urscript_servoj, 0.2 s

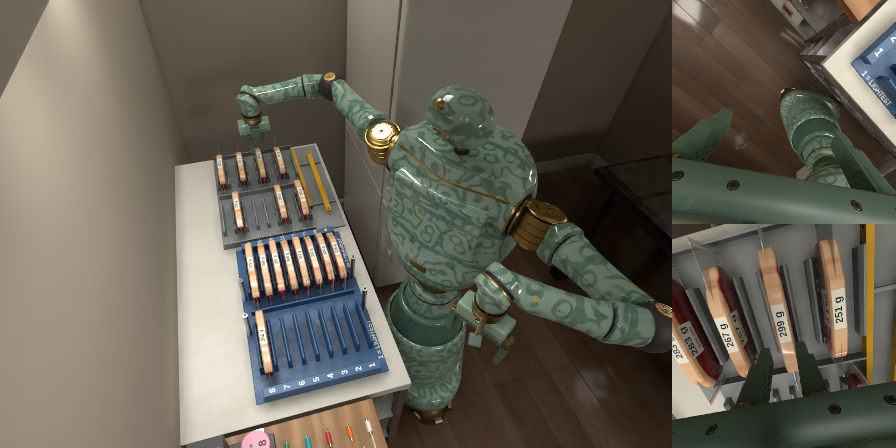R joints 77 112 -88 70 -106 94 -131, 157 -753 140, 0 1 -100, -86 51 0, 26. L joints 112 68 -90 131 145 -120 105, 343 276 245, 0 0 -100, 0 -100 0, 110. Torso joints 370. Base. Camera 902 394 1131, -49 -48 -72, -70 71 0
servoj([1.3404, 1.9578, -1.5302, 1.2276, -1.8494, 1.6439, -2.2845]) # right
rq_move(195) # right
servoj([1.9533, 1.1846, -1.5783, 2.2881, 2.5362, -2.0901, 1.8303]) # left
rq_move(0) # left
set_torso([0.370])
set_base([0.000, 0.000, 0.0000])

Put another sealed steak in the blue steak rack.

servoj([1.3636, 1.9287, -1.6186, 1.1410, -1.7937, 1.5744, -2.3269]) # right
servoj([1.9532, 1.1854, -1.5785, 2.2878, 2.5361, -2.0908, 1.8295]) # left
set_base([0.000, 0.000, 0.0003])
